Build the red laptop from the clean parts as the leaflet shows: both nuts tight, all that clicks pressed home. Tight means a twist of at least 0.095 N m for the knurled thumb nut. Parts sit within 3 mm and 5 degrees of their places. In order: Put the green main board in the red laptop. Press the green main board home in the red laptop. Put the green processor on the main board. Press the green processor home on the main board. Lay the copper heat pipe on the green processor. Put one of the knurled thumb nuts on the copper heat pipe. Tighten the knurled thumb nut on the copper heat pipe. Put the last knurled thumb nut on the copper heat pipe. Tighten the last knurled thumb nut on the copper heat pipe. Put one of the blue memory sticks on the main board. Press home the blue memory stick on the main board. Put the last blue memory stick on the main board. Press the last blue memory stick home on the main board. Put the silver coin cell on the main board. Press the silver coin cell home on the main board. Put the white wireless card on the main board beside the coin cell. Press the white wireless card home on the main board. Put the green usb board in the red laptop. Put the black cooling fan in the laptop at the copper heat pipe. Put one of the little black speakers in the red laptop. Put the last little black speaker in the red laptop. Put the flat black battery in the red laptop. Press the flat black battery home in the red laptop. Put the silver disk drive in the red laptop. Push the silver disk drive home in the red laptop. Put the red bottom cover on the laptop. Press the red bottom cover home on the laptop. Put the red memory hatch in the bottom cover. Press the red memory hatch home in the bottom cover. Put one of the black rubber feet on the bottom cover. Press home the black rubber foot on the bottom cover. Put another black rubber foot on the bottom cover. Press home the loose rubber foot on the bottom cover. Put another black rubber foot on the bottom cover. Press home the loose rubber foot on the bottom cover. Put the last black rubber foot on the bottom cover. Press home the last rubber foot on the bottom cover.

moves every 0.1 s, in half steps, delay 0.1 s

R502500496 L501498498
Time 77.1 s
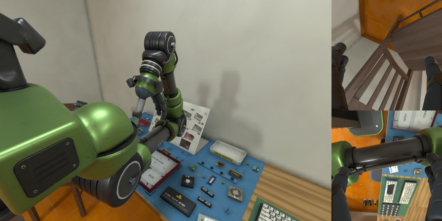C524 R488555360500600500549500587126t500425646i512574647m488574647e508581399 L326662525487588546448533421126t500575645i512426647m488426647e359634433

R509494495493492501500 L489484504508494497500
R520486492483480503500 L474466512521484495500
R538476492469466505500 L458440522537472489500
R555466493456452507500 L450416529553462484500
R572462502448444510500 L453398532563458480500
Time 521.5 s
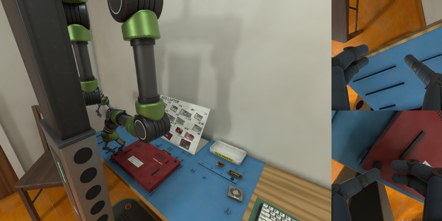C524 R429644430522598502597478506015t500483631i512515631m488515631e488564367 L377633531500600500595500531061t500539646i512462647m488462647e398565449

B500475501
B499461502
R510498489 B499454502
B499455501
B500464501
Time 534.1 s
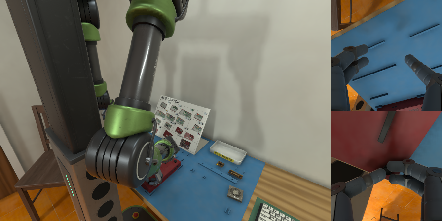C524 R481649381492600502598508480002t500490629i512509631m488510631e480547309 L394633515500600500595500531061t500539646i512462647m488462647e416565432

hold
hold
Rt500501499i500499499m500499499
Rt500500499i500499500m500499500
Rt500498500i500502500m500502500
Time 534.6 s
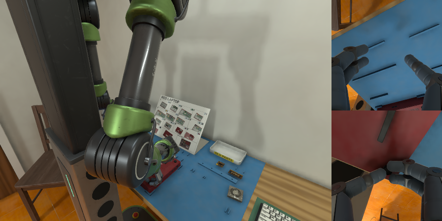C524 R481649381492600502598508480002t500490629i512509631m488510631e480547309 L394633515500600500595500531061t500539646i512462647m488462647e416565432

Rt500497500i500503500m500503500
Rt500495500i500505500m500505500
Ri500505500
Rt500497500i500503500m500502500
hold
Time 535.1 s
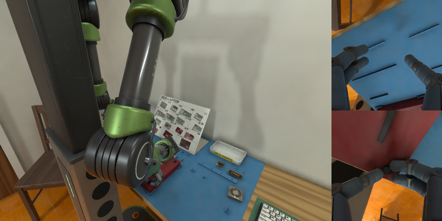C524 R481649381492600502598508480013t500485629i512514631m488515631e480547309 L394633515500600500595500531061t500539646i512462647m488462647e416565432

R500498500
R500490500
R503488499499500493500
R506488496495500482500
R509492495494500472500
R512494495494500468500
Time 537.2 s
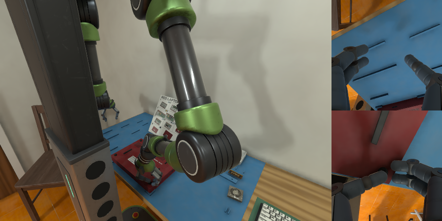C524 R483650381521598496596478480006t500492623i512514631m488515631e522548313 L394633514500600501595500531061t500539646i512462647m488462647e416565432

R512494495t500481514
R509478495t500480514
R506466496t500480512
R504466497t500482509
R501476498
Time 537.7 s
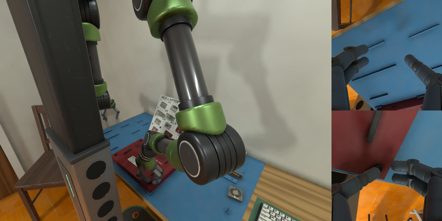C524 R485645380522598496595478480026t500472638i512514631m488515631e522546310 L395633515499600500595500531061t500539646i512462647m488462647e416565432

Rt500503497
Rt500512493
Rt500513493
Rt500508495
R501498498t500500498i500504500m500504500
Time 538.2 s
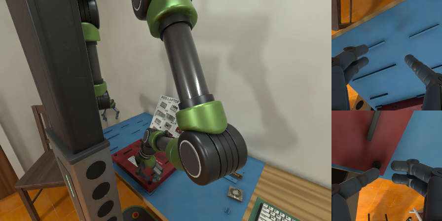C524 R484644380522597496595478480015t500483631i512514631m488515631e522546310 L394633515500600500595500531061t500539646i512462647m488462647e416565432

R501486489t500489499i500513500m500512500
R503472479t500486500i500515500m500515500
R507450463t500489499
R508434453
R510428447
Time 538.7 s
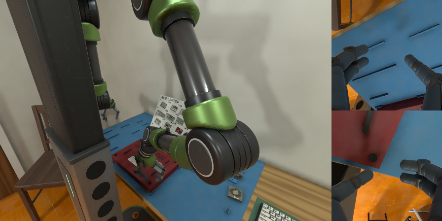C524 R485637375522597496595477480043t500469630i512529631m488529631e529541307 L394633515500600500595500531061t500539646i512462647m488462647e416565432

R510432452t500499500
R508446461
R505462476
R503480486
hold
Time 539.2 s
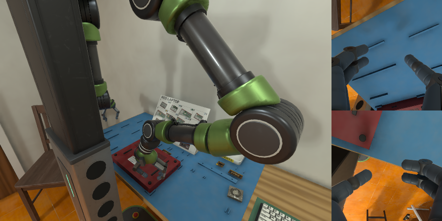C524 R487627368522597496595478480044t500469629i512530631m488530631e549533313 L395633515499600500595500531061t500539646i512462647m488462647e416565432

hold
hold
R498500499
hold
hold
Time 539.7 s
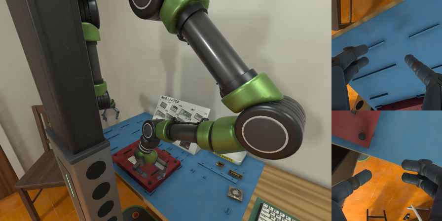C524 R487626368522597496595478480044t500469629i512530631m488530631e550533314 L395632515499600500595500531061t500539646i512462647m488462647e416565432

hold
hold
hold
hold
hold
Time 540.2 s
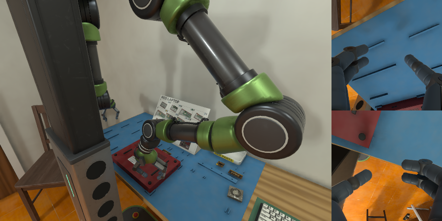C524 R487626368522597496595478480044t500469629i512530631m488530631e550533314 L395633515499600500595500531061t500539646i512462647m488462647e416565432

done
